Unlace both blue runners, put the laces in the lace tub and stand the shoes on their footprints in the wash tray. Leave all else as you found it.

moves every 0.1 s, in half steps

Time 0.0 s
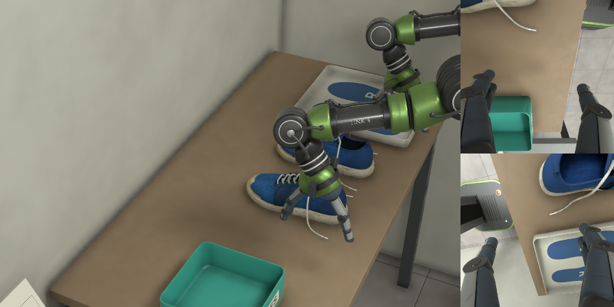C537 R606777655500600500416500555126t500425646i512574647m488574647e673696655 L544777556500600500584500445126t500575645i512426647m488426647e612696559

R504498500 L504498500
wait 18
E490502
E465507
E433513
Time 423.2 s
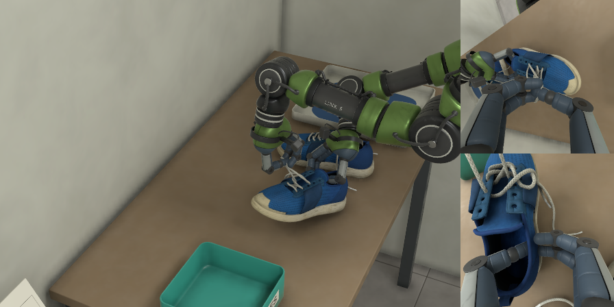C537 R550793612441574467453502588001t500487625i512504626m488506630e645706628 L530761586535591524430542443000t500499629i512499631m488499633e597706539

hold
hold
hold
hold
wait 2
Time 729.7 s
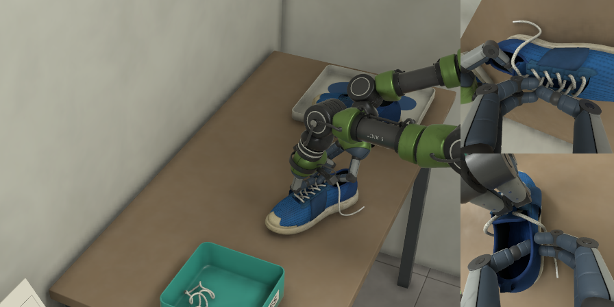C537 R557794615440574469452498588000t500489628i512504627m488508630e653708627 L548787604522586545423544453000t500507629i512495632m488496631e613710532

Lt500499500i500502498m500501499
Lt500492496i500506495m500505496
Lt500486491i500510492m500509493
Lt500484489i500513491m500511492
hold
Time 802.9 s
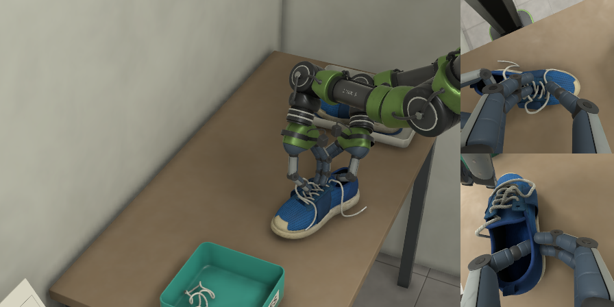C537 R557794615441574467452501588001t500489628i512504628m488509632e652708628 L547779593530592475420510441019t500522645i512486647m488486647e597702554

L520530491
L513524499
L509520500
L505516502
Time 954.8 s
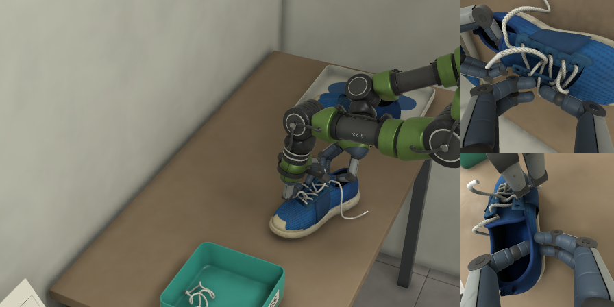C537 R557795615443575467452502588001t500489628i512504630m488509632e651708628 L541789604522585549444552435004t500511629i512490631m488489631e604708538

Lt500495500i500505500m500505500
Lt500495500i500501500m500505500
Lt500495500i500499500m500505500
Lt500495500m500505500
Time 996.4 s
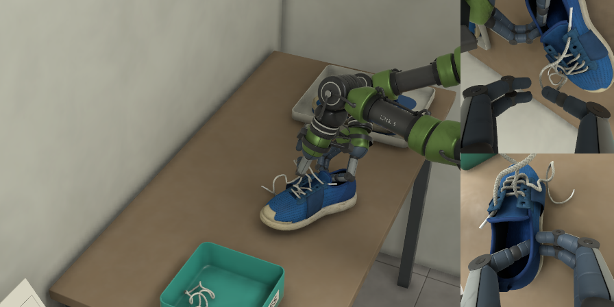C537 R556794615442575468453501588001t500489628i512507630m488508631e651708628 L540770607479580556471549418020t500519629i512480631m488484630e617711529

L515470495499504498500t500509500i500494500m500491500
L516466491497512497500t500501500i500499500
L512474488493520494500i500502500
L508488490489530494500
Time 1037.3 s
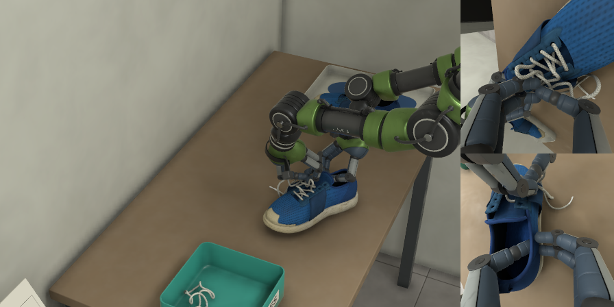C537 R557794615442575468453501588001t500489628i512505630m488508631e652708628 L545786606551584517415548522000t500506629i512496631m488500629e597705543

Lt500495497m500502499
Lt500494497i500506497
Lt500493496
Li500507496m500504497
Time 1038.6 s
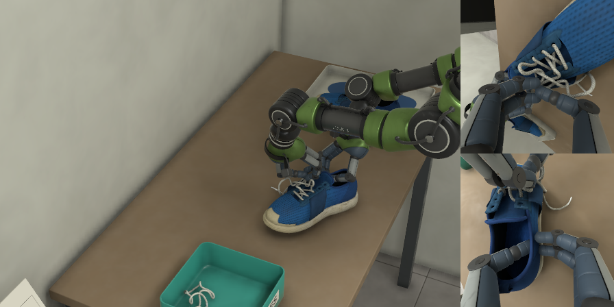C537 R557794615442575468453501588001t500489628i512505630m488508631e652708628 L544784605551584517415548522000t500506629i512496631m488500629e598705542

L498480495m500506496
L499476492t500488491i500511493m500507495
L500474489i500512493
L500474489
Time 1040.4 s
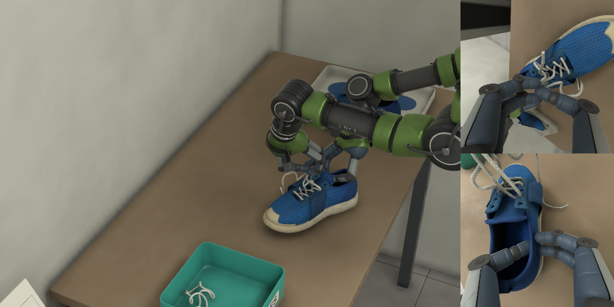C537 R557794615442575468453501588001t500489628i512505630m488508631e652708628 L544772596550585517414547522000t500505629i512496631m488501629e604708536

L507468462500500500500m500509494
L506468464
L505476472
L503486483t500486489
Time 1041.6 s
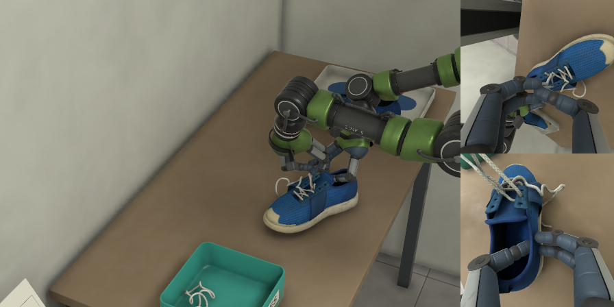C537 R557794615442575468453501588001t500489628i512505630m488508631e652708628 L545767589550585518414546522000t500504628i512498631m488501629e607709532

L503504503t500513500i500489499m500482501
L506502504t500521502i500477501m500479502
L504486500501498502500t500521503i500478501m500482502
L501470497498496501500i500485501m500486502
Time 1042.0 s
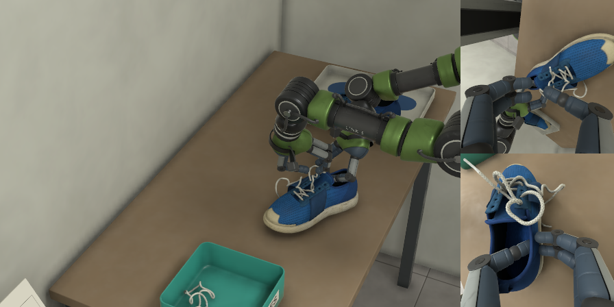C537 R557794615442575468453501588001t500489628i512505630m488508631e652708628 L546768589550585518414546522015t500517629i512485631m488486630e607709532

L494468501495488502500m500492500
L489478509491480500500i500498500m500495500
L488498523487470499500
L489514534482460499500
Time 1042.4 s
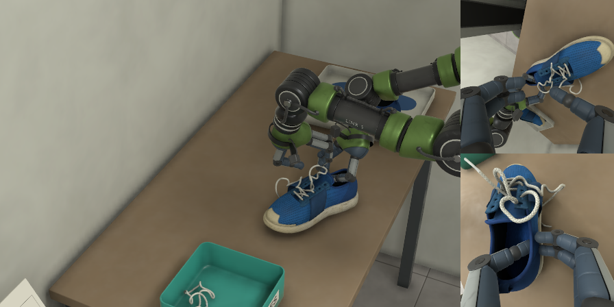C537 R557794615442575468453501588001t500489628i512505630m488508631e652708628 L544763590548585519413546514034t500526630i512475631m488476630e607709533

L489524540480456500500
L488528542478454501500
L490530542478452501500
L490530542478452501500
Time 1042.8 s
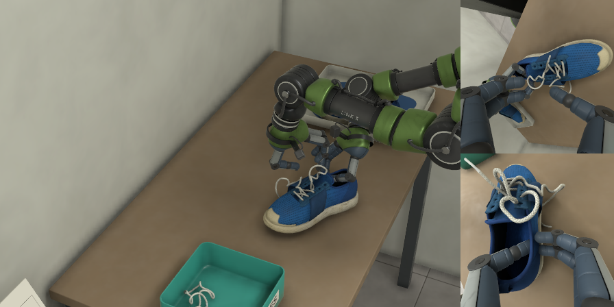C537 R557794615442575468453501588001t500489628i512505630m488508631e652708628 L542768597544588521413547485034t500526630i512475631m488475631e603708538

L490532542478452501500
L489530540479456503500
L493522529486468502500
hold
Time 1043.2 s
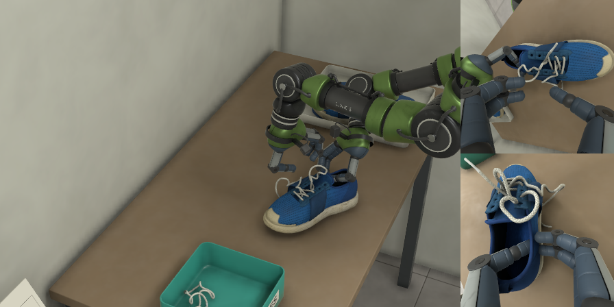C537 R557794615442575468453501588001t500489628i512505630m488508631e652708628 L540772602538590521419544461034t500526630i512475631m488475631e599705543

hold
L501500502
hold
hold
L503504503501514497500t500495500i500505500m500505500
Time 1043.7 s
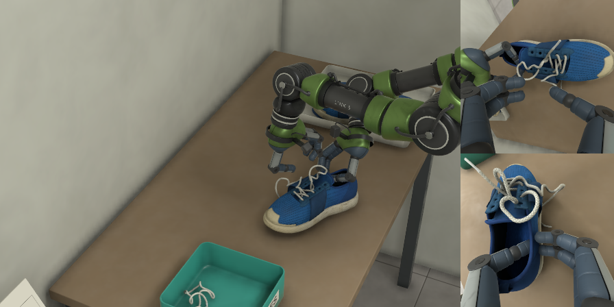C537 R557794615442575468453501588001t500489628i512505630m488508631e652708628 L540773604537591521421543456034t500526630i512475631m488475631e599705544

L505510506505528496500
L508514507506540495500t500495500i500505500m500505500
L507516510509546496500t500495500i500505500m500505500
L509516509509548496500t500495500i500505500m500505500
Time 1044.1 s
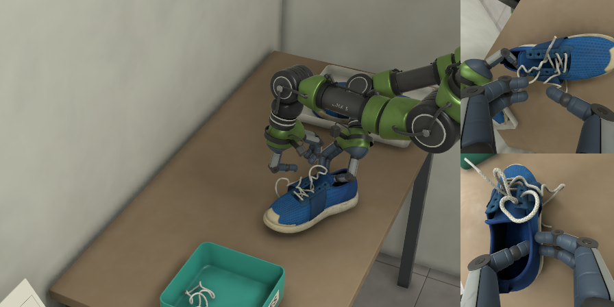C537 R557794615442575468453501588001t500489628i512505630m488508631e652708628 L541775604542589517416545469025t500521630i512480631m488480630e597704545

L507516510509548496500t500497498i500502499m500502499
L509516509508548494500t500492496i500506498m500506498
L509518509508548494500t500497499i500502499m500502499
L509518511508546494500t500494497i500505498m500505498
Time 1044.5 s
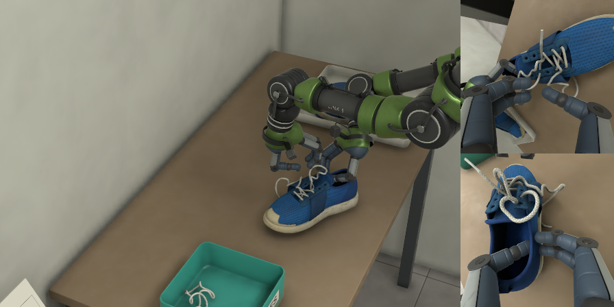C537 R557794615442575468453501588001t500489628i512505630m488508631e652708628 L542778606548587509413549494014t500515627i512484630m488485629e595703547

L509518511509544496500t500503502i500499501m500499501
L512522508507536497500t500503502
L518526505505526498500m500498502
L521532504i500499501
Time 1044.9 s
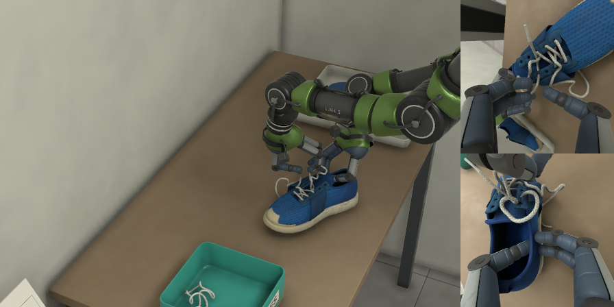C537 R557794615442575468453501588001t500489628i512505630m488508631e652708628 L544781607552586501415551517014t500516628i512485630m488485630e593702549

L522534501
L518526501
hold
hold
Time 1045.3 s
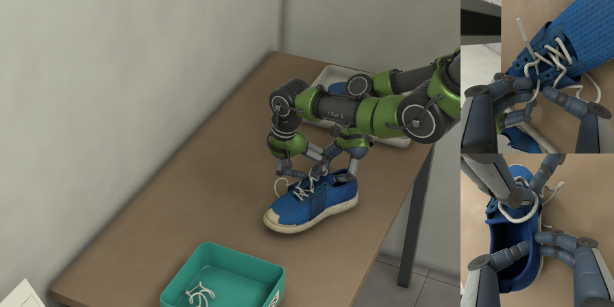C537 R557794615442575468453501588001t500489628i512505630m488508631e652708628 L546786607552585500416551521015t500516629i512484631m488485631e594702549

L506502499500500500500t500501501
hold
Lt500501502
hold
Lt500496501i500505500m500505500
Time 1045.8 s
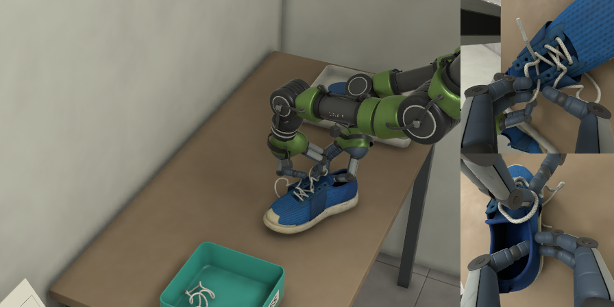C537 R557794615442575468453501588001t500489628i512505630m488508631e652708628 L546786607552586500416551521014t500516629i512484631m488485631e594702549

hold
Lt500496501i500505500m500505500
Lt500496501i500505500m500505500
Lt500496501i500505500m500505500
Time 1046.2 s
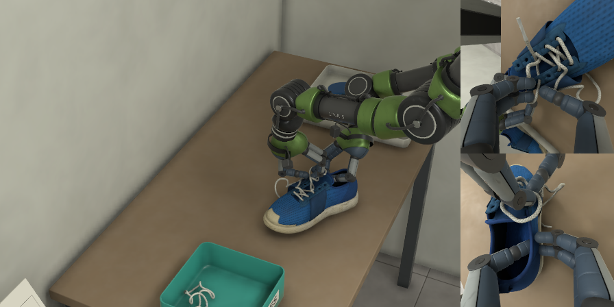C537 R557794615442575468453501588001t500489628i512505630m488508631e652708628 L547786607552586500416551521004t500511629i512490631m488490631e594702549

L502502499t500496501i500505500m500505500
Lt500496501i500505500m500505500
Lt500495500i500505499m500506499
Lt500495500i500506500m500506499
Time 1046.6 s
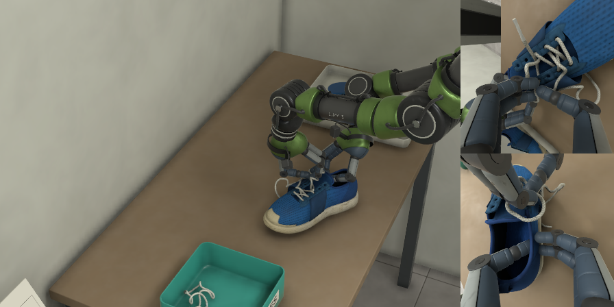C537 R557794615442575468453501588001t500489628i512505630m488508631e652708628 L547786607552585500416551521000t500507630i512494631m488493632e594702549

Lt500499499i500503499m500502498
Lt500495497i500504498m500505497
Li500504497
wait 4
L504500500
L504498498
hold
L502498499
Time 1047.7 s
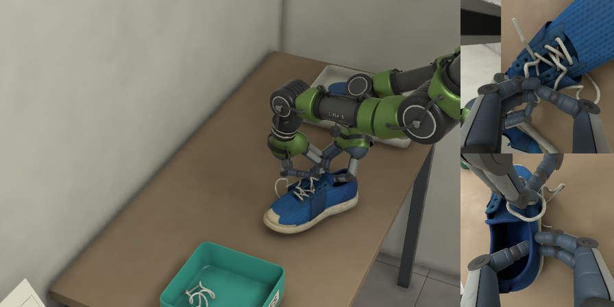C537 R557794615442575468452501588001t500489628i512505630m488508631e652708628 L547786607552585500416551521000t500507630i512495631m488494632e594702549

L500496500t500494497m500505497
L498492501m500506497
L494486501t500493496i500505497
L490478502m500507496
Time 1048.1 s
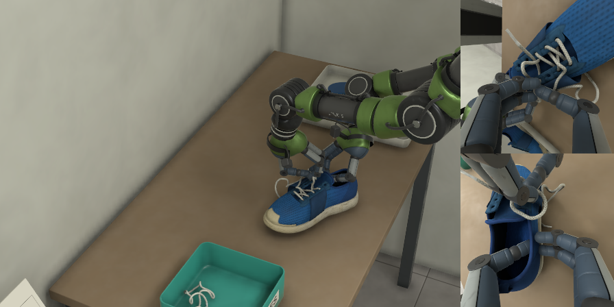C537 R557794615442575468452501588001t500489628i512505630m488508631e652708628 L546785607552585500417551521000t500506630i512496631m488494632e594702549

L484470503t500493496i500505497
L480462505t500493495i500505497
L476454504t500492495i500505497m500507496
L472444506i500505497m500508496
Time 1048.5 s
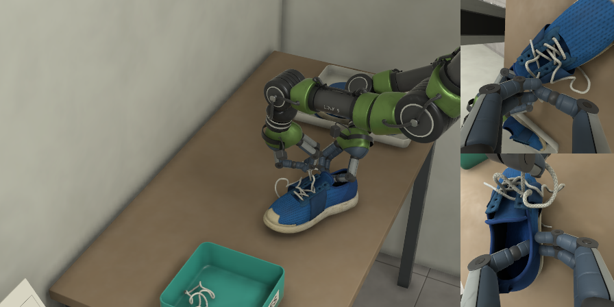C537 R557794615442575468452501588001t500489628i512505630m488508631e652708628 L543779608552585500416551521000t500504629i512497630m488495631e593702549

L466438507t500492495
L463434506
L461432506t500493495m500507496
L461432506
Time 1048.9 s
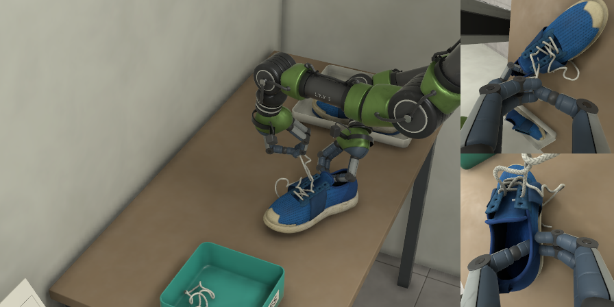C537 R557794615442575468452501588001t500489628i512505630m488508631e652708628 L537770608552585500416551521000t500504629i512498630m488495631e589700551

L468442506
L478462505
hold
hold
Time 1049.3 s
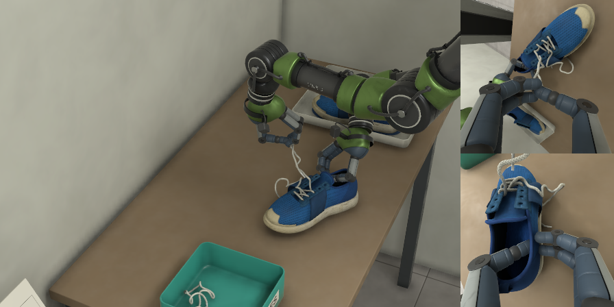C537 R557794615442575468453501588001t500489628i512505630m488508631e652708628 L533763609552585500416551521000t500504629i512498630m488495631e586698552

hold
hold
L499508522499486503500
L496518546501472506500
L496524563501460508500
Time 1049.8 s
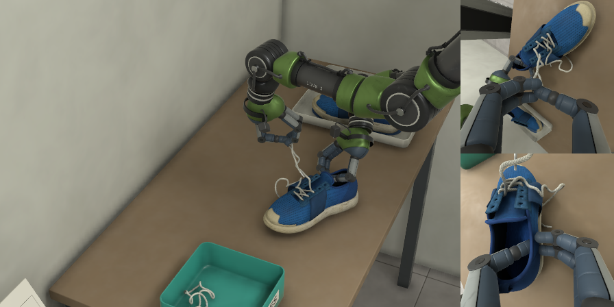C537 R557794615442575468452501588001t500489628i512505630m488508631e652708628 L533764612551586503415550516000t500504629i512498630m488495631e586698554

L494530570502456510500
L498534569502454510500
L502540567502454510500
L511548563502452510500
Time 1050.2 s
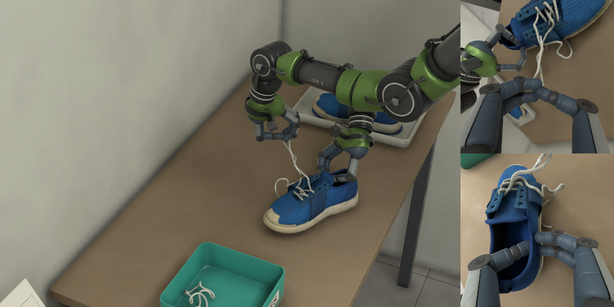C537 R557794615442575468453501588001t500489628i512505630m488508631e652708628 L532769623545588515411546495000t500504629i512498630m488495631e585695558

L516558561502452510500
L525566557502452510500
L531574554500454511500
L534578551500454511500
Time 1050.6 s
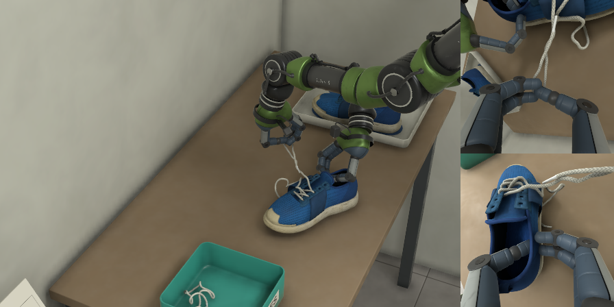C537 R557794615442575468453501588001t500489628i512505630m488508631e652708628 L535779633535590526413541472000t500504629i512498630m488495631e586693563

L533576549502456510500
L526556534501466506500t500491494i500506496m500508495
L515530519502480504500t500490492i500507495m500510494
Lt500488491i500509494m500511493
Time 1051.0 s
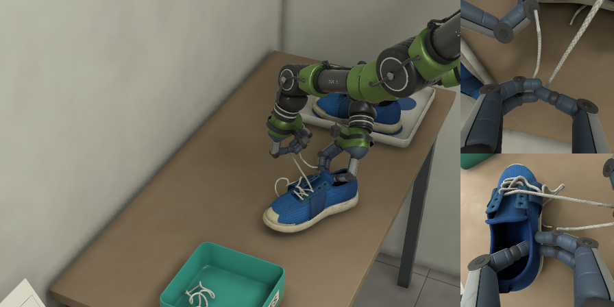C537 R557794615442575468453501588001t500489628i512506630m488508631e652708628 L539789639526591532419538456000t500504628i512498630m488496631e586689570

Lt500487490i500509494m500512492
Lt500486490i500510494m500513492
Lt500486490i500510494
Lt500487490
Lt500490492i500507495m500510494
Lt500503498i500495499m500498498
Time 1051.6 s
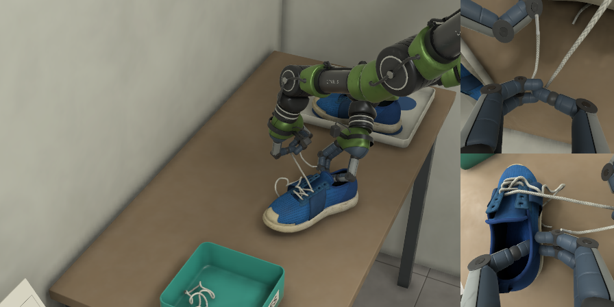C537 R557794615442575468453501588001t500489628i512506630m488508631e652708628 L539790639524591533420538454000t500502627i512499629m488496630e586689570

Lt500516501i500485501m500486500
Lt500521503i500481502m500480501
Lt500522504m500479501
Lt500516502i500487501m500486501
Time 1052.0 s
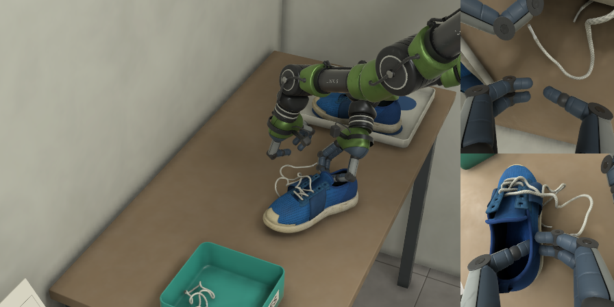C537 R557794615442575468453501588001t500489628i512505630m488508631e652708628 L539790640524591533420538454022t500520629i512483630m488481630e586689570

Lt500507500m500494500
Lt500502500i500495500
L503498497t500499500
hold
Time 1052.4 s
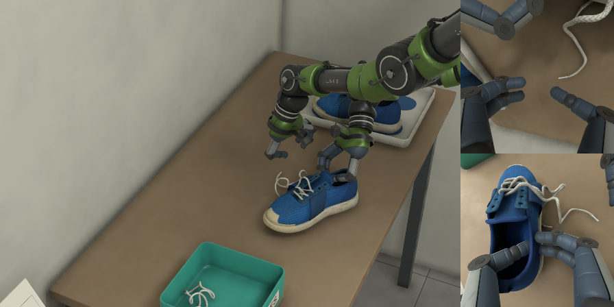C537 R557794615442575468453501588001t500489628i512505630m488508631e652708628 L539790640524591533420538454035t500527629i512476630m488475630e586689570

L506488495
L508472494
L508454479497502499500
L504442454497502497500
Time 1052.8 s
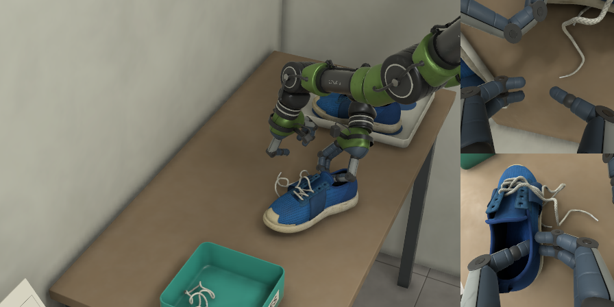C537 R557794615442575468453501588001t500489628i512505630m488508631e652708628 L539787639524591533420538454034t500526629i512475630m488475630e589693566

L500438423492504493500
L501444394491506491500
L501456375490506487500
L499470362490508487500
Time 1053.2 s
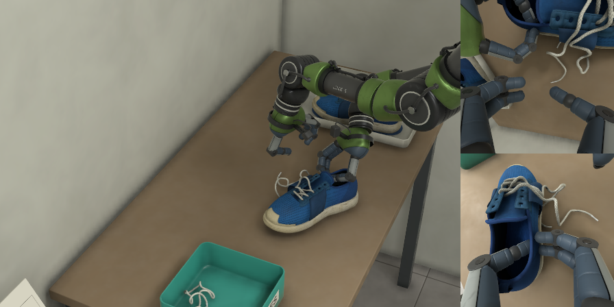C537 R557794615442575468453501588001t500489628i512505630m488508631e652708628 L539778627528591529420539455034t500526629i512475630m488475630e595701554

L500482358490508487500
L499490356490508487500
L500494379491506489500
L500496423
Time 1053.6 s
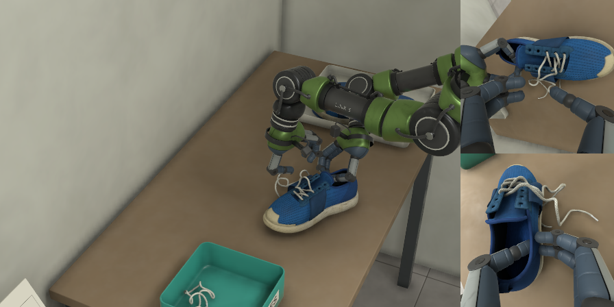C537 R557794615442575468453501588001t500489628i512505630m488508631e652708628 L539775602536590523421543456034t500526629i512475630m488475630e599706543

hold
L501498488
hold
hold
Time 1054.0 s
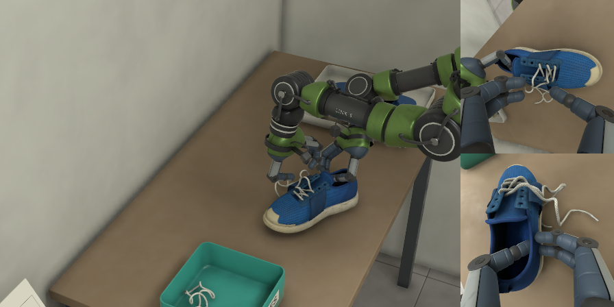C537 R557794615442575468453501588001t500489628i512505630m488508631e652708628 L539775597538590521421543456034t500526629i512475630m488475630e600706541

L504508498486504498500t500496500i500504500m500504500
L505518496473510494500t500489500i500511500m500511500
L506524495464514492500t500496498i500503499m500503499
L504526494459516492500t500498500i500502500m500502500
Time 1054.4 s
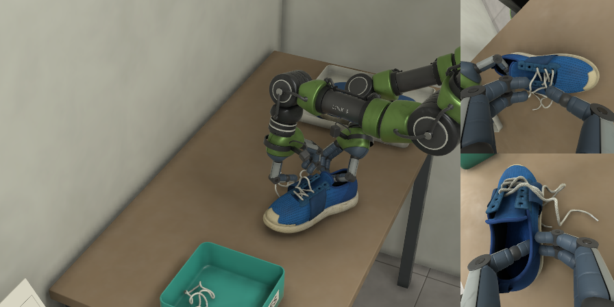C537 R557794615442575468453501588001t500489628i512505630m488508631e652708628 L540777596540591510421540454021t500519629i512482630m488481630e597704545

L506526493457516493500t500497500i500502500m500502500
L506526493457516493500t500492497i500506498m500506498
L507528492459516492500t500498500i500503500m500502500
L508528494464514492500t500499500m500501500
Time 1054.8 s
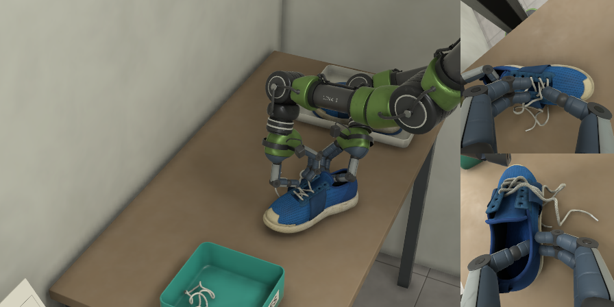C537 R557794615442575468453501588001t500489628i512505630m488508631e652708628 L541782595544588485418533453014t500515627i512485629m488484629e590699555

L510526498472512495500t500494498i500505499m500505499
L513524501481508497500t500499501i500502501m500502501
L517522503t500497499i500503499m500503499
L519518503t500492496i500507497m500507497
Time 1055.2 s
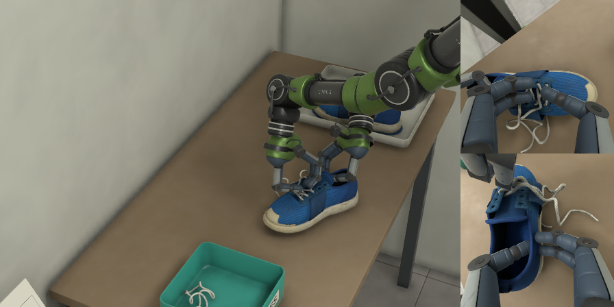C537 R557794615442575468453501588001t500489628i512505630m488508631e652708628 L542786594545584471416529453010t500514628i512487630m488486630e584692564

L519514503t500502502i500499501m500500501
L517510503
L512506501
L505504498
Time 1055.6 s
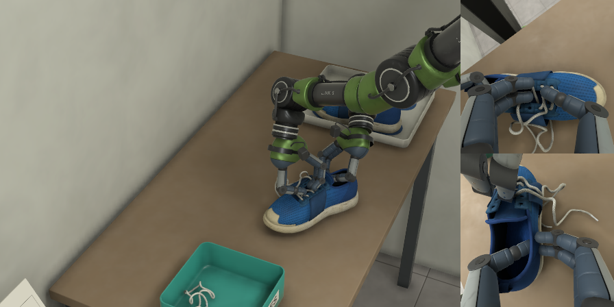C537 R557794615442575468453501588001t500489628i512505630m488508631e652708628 L544788595545584471416529453009t500513629i512487630m488487630e585692564

L500504496
L497506493
L494506492
L492506493t500503502
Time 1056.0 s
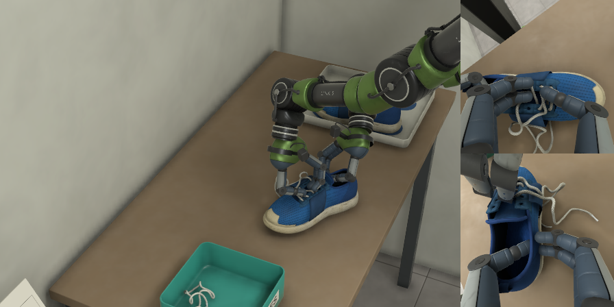C537 R557794615442575468453501588001t500489628i512505630m488508631e652708628 L544788594545584471416529453009t500513628i512486631m488486630e585692565

L490504493
L490504493t500505503
Lt500506503
L496502495
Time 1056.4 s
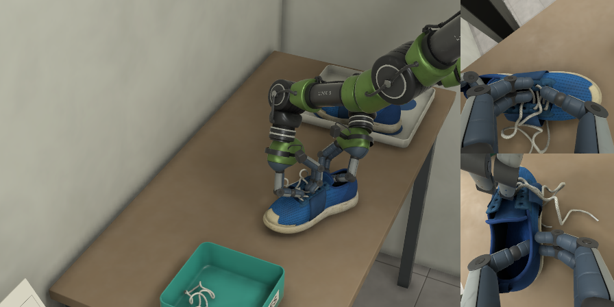C537 R557794615442575468453501588001t500489628i512505630m488508631e652708628 L543789594545584471416529453011t500514629i512486631m488486631e583691565

Lt500505502
Lt500504502
hold
hold
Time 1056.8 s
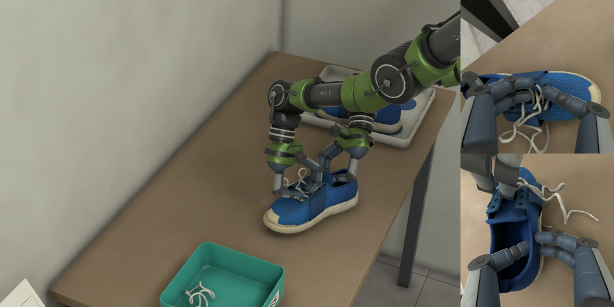C537 R557794615442575468453501588001t500489628i512505630m488508631e652708628 L542789593545584471416529453013t500516630i512486631m488485631e583691565

hold
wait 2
L497500497
L496500495t500503502
L493500494m500501499
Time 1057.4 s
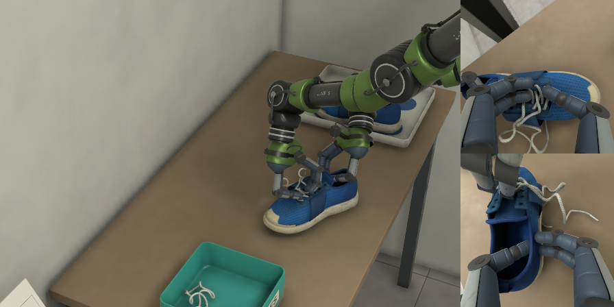C537 R557794615442575468452501588001t500489628i512505630m488508631e652708628 L542789593545584471416529453013t500516630i512486631m488485631e582690565

L492500493
L490500493t500503501m500502499
L490498493
L490498493
